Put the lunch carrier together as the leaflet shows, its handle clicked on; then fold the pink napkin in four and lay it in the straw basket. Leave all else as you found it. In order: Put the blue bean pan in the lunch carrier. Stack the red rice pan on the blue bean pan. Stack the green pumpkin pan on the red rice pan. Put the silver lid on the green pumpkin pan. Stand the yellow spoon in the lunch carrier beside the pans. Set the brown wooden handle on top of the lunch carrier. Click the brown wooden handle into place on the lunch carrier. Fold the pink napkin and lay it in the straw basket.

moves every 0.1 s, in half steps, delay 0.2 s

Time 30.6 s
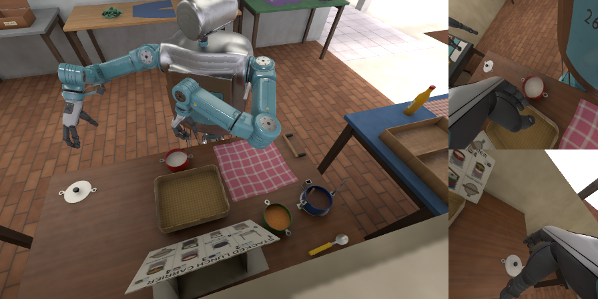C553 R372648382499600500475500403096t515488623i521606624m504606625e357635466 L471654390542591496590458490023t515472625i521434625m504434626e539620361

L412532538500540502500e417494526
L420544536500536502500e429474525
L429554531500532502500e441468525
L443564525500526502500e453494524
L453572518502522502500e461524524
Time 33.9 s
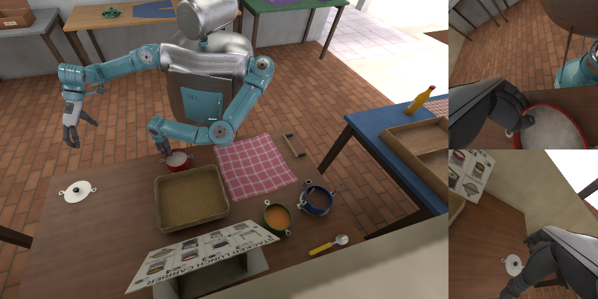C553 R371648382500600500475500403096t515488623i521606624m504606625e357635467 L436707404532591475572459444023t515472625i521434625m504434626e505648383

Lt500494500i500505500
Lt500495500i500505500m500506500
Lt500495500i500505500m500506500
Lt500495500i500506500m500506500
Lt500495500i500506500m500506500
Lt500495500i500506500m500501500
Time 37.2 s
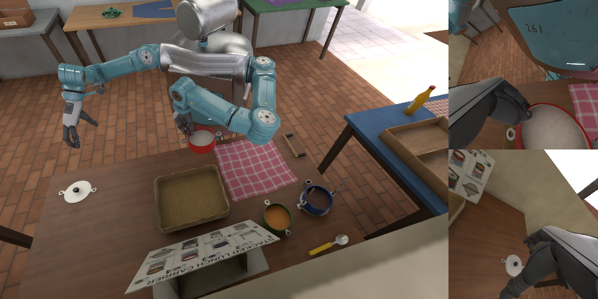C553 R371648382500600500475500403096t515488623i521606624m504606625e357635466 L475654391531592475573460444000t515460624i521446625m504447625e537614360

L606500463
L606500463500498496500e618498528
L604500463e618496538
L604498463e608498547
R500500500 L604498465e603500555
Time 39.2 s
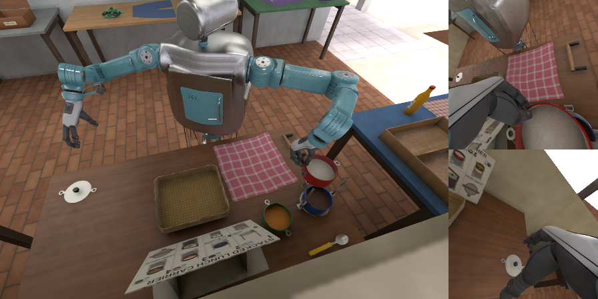C553 R371648382500600500475500403096t515488623i521606624m504606625e357635466 L585655353533592476575460447000t516460624i522446625m504447625e616610410

L543514484
L522510493
L506502498
hold
L498498500498500498500
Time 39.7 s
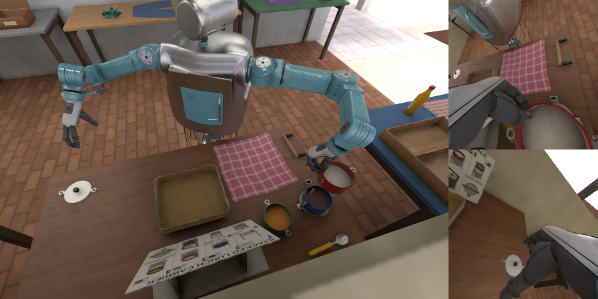C553 R371648382500600500475500403096t515488623i521606624m504606625e357635466 L598658349533592477575460448000t516460624i522446625m504447625e617610411

hold
hold
hold
L500512500500506498500
L502526498502510496500
L502538498502508496500
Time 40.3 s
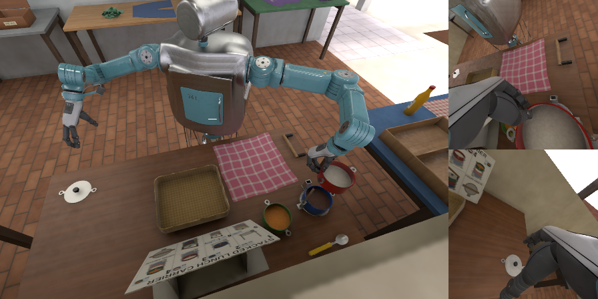C553 R371648382500600500475500403096t515488623i521606624m504606625e357635466 L598658349533591477575459448000t516460624i522446625m504447625e617610411

L500544500500504498500
L500542502
L500534500
L500520500
hold
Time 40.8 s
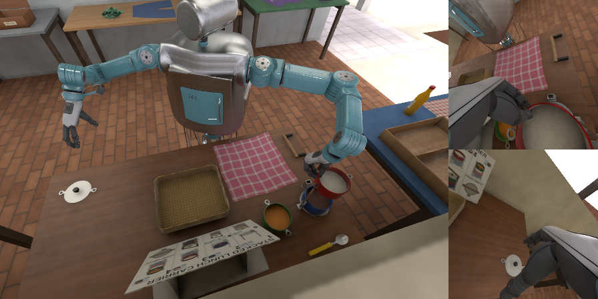C553 R371648382500600500475500403096t515488623i521606624m504606625e357635466 L598668349533591476572459444000t516460624i522446625m504447625e617611411

hold
hold
L500504500
L502512500
L502518500
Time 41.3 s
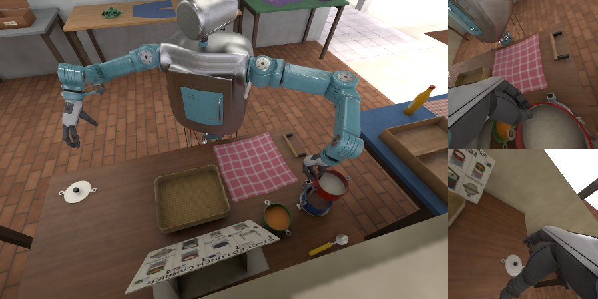C553 R371648382500600500475500403096t515488623i521606624m504606625e357635466 L598670349533591476572459444000t516460624i522446625m504447625e616611410

L500516500
L500510500
hold
hold
hold
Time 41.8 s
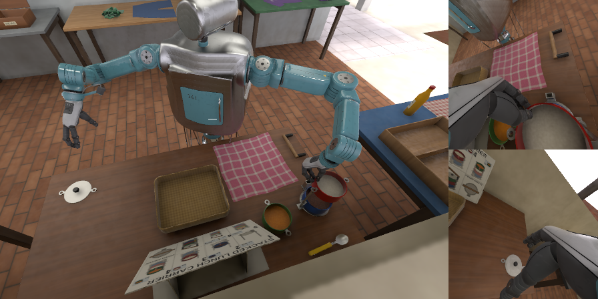C553 R371648382500600500475500403096t515488623i521606624m504606625e357635466 L598674349533591476572459444000t516460624i522446625m504447625e616612410

L498516500
L498538502
L500556502
L500564502
L500558502
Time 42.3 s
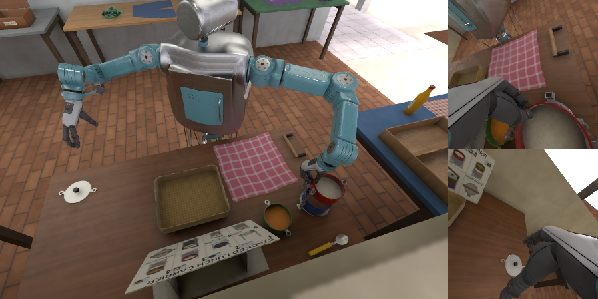C553 R371648382500600500475500403096t515488623i521606624m504606625e357635466 L598680349533591476572459444000t516460624i522446625m504447625e616613410

L500546500498500498500
L498532500
L498522502
L500510502
hold
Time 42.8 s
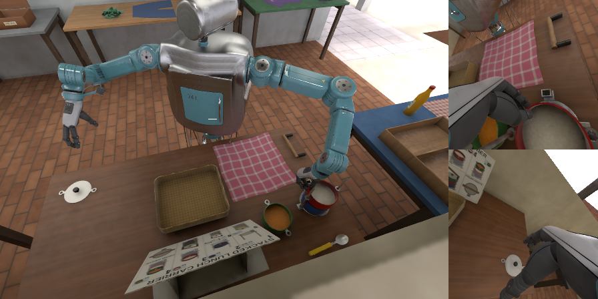C553 R371648382500600500475500403096t515488623i521606624m504606625e357635466 L598693349534591475572458444000t516460624i522446625m504447625e615615408

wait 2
L500500500500500500500t501489496i499506498m500503498
L500498500t500496499i500502499m500501499
Lt500501500i500499500m500499500
L500496498t500501500i500499500m500499500
Lt500502500i500499500m500498500
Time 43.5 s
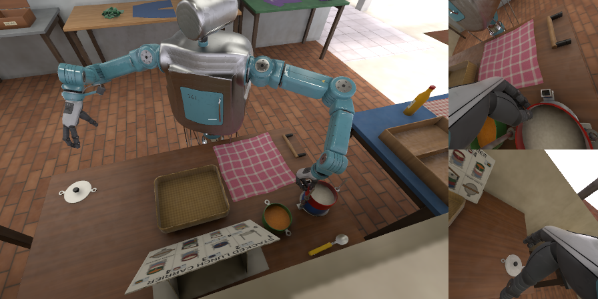C553 R371648382500600500475500403096t515488623i521606624m504606625e357635466 L598694349533591475572459444000t516461624i522445625m504447625e615616407

L500494500t500502500i500498500m500497500
L500476502t500506500i500494500m500492500
L500454500t500509500i500491500m500490500
L500430500m500492500
L500412500t499505500i499496500
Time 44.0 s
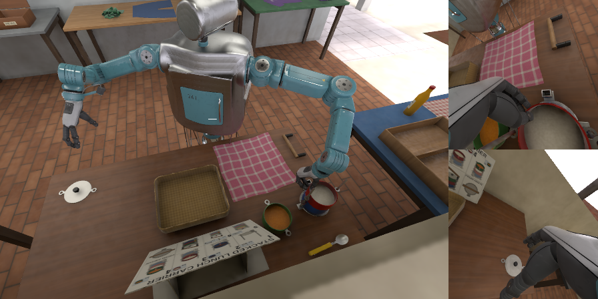C553 R371648382500600500475500403096t515488623i521606624m504606625e357635466 L598690349534591475572458444010t516466624i522440625m504441625e615615408

L500406500i499498500
L500412500
L500430500
L500450500
L500474500
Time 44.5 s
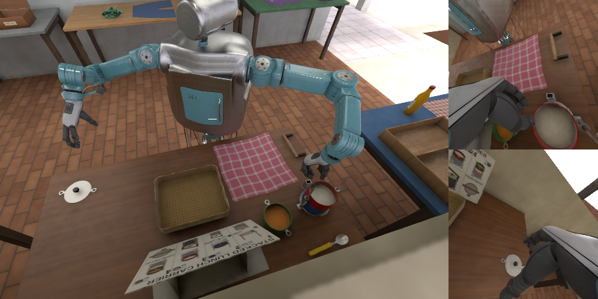C553 R371648382500600500475500403096t515488623i521606624m504606625e357635466 L598667349534591475571458444023t515472624i521434625m504435625e617611411

hold
hold
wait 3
L500502500
hold
hold
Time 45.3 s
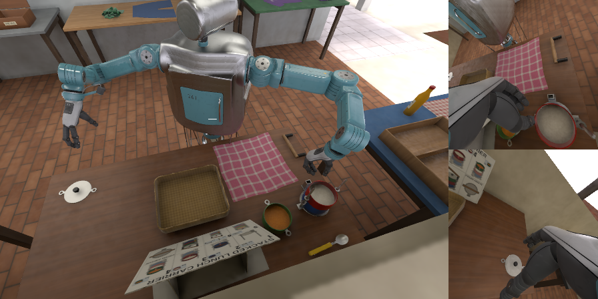C553 R371648382500600500475500403096t515488623i521606624m504606625e357635466 L598663349534591475572458444023t515472624i521434625m504434625e617611411

hold
L490500494500514500500
L477502489500530500500
L465506486500546500500
L457510482500556502500
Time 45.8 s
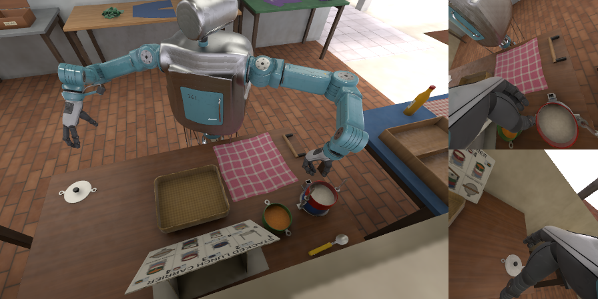C553 R371648382500600500475500403096t515488623i521606624m504606625e357635466 L597663348532591473567458439023t515472624i521434625m504434625e616611410

L453514480502562502500
L451514478500564500500
L451516478500564500500
L451520478500562500500
L451530478500562500500
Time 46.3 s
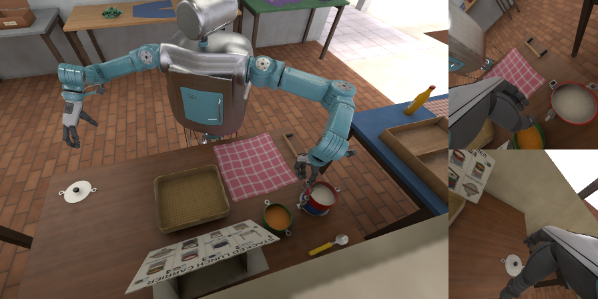C553 R371648382500600500475500403096t515488623i521606624m504606625e357635466 L584666343513591461527459413023t515472624i521434625m504434625e613615402

L453542478500562502500
L459558480500556502500
L465572484500548500500
L473578487500534500500
L484576493500522500500e485520487
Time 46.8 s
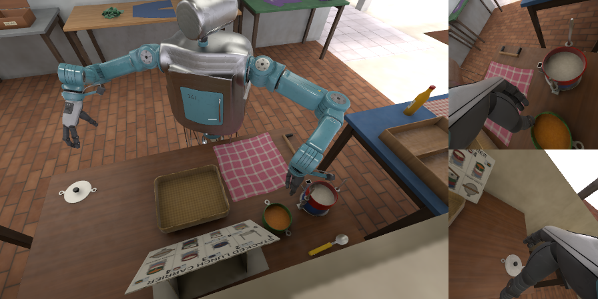C553 R371648382500600500475500403096t515488623i521606624m504606625e357635466 L571678337490591461478459411023t515472624i521434625m504434625e607621393

L492564496500512500500
L498548498
L498528500
hold
L500500500
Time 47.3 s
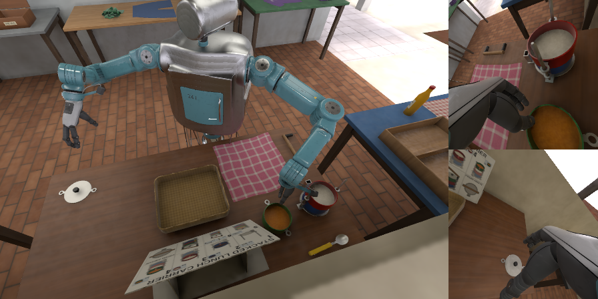C553 R371648382500600500475500403096t515488623i521606624m504606625e357635466 L568694336484592463465460415023t515472624i521434625m504434625e603627389

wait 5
L500498500
hold
hold
hold
L502518498
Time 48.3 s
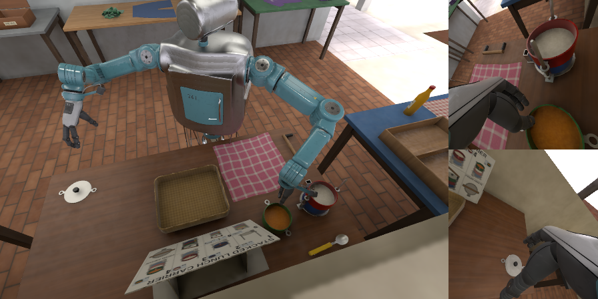C553 R371648382500600500475500403096t515488623i521606624m504606625e357635466 L568694336485591463465459415023t515472624i521434625m504434625e603627389

L504536496
L502546498
L502546500
L500538500
L500526500
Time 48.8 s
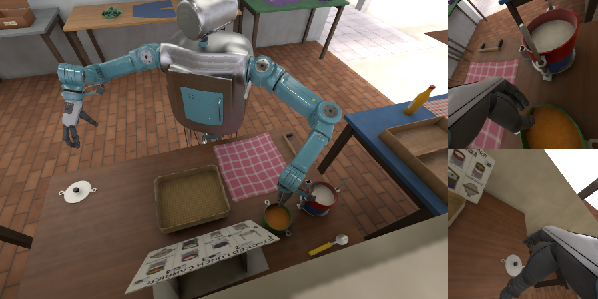C553 R371648382500600500475500403096t515488623i521606624m504606625e357635466 L568702335484591463465460415023t515472624i521434625m504434625e602630389

L500512500
L500504500
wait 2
Lt500494500i500504500m500505500
hold
Li500505500m500505500
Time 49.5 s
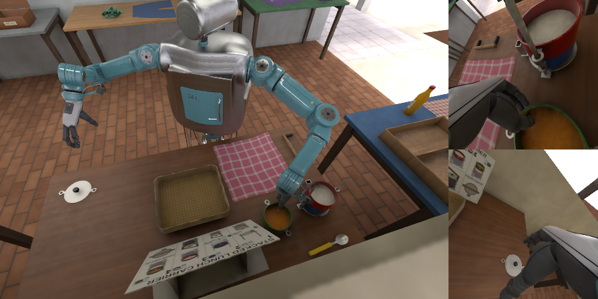C553 R371648382500600500475500403096t515488623i521606624m504606625e357635466 L568707335485591463465459415023t515472624i521434625m504434625e601632388

Lt500495500i500505500m500505500
Lt500496500i500505500m500505500
Lt500496500i500505500m500505500
Lt500496500i500505500m500505500
Lt500496500i500505500m500505500
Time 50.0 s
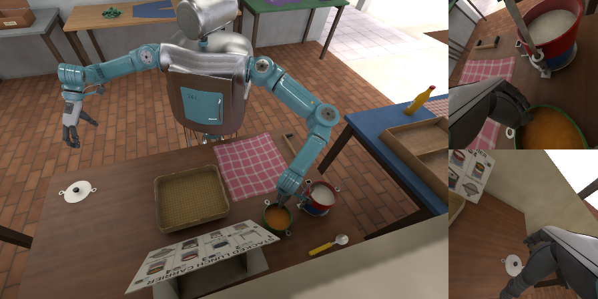C553 R371648382500600500475500403096t515488623i521606624m504606625e357635466 L568707335485591463465459415008t515464624i521441625m504442625e601632388

Lt500495500i500505500m500504500
Lt500495498i500503499m500501499
Lt501489496i499505497m500502498
Lt502484493i499508496m501504497
Lt502486494
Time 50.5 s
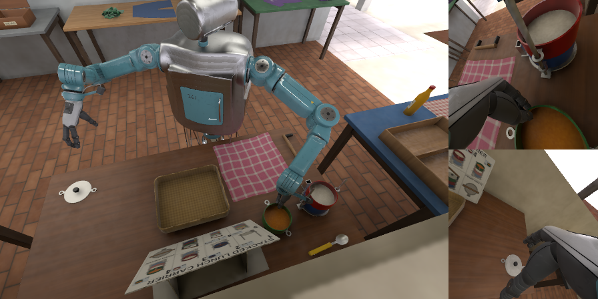C553 R371648382500600500475500403096t515488623i521606624m504606625e357635466 L568706335485591463465459415001t515462625i521446626m504447626e601632388

Lt501486495i500509497m501506498
hold
hold
hold
L500476500
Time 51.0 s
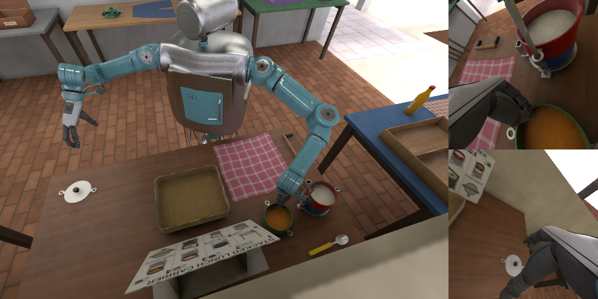C553 R371648382500600500475500403096t515488623i521606624m504606625e357635466 L568707335485592463465460415000t516461624i522447625m505447625e600632388

L500448500
L500416500
L502396502498498500500
L504386502498494500500
L508386504500488500500
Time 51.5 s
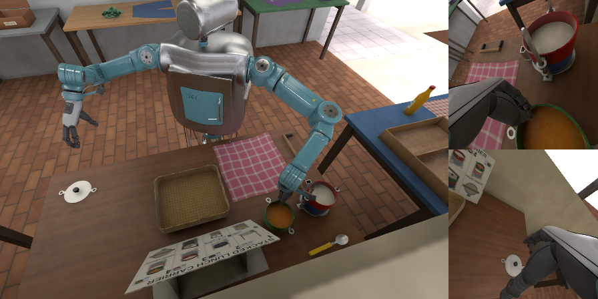C553 R371648382500600500475500403096t515488623i521606624m504606625e357635466 L568697335485592463465460415000t516461624i522447625m505447626e602629389

L514390507500480500500
L518394509498474500500
L523410513498468500500
L525430515500462502500
L527452515500460502500
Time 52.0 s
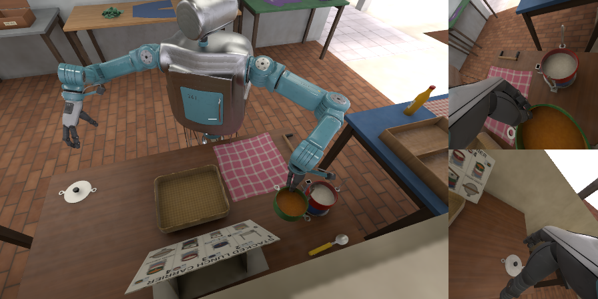C553 R371648382500600500475500403096t515488623i521606624m504606625e357635466 L572668337490592461477460411000t516461624i522447625m505447626e606620391

L529466513498462500500
L529476513498462498500
L527484515500462500500
L527492515500462500500
L527496515500462500500
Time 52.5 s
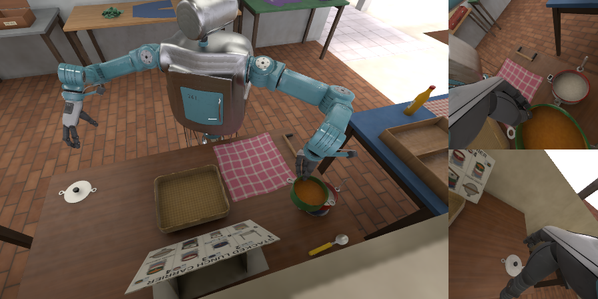C553 R371648382500600500475500403096t515488623i521606624m504606625e357635466 L579655340504591460509459409000t516461624i522447625m505447626e609616395

L527498513498460500500
L527498513498460500500
L527500513498462500500
L529502515498462498500
L527502515500462498500
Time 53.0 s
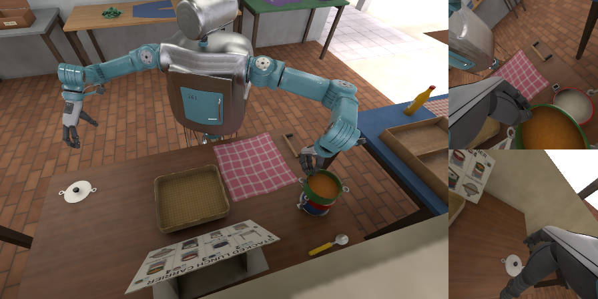C553 R371648382500600500475500403096t515488623i521606624m504606625e357635466 L587654344518591464541460418000t516461624i522447625m505447626e613614402

L527504513500462500500
L527506511498464500500t502486495m500506496
L525508511498466500500
L519512511500472498500
L514516507500482498500
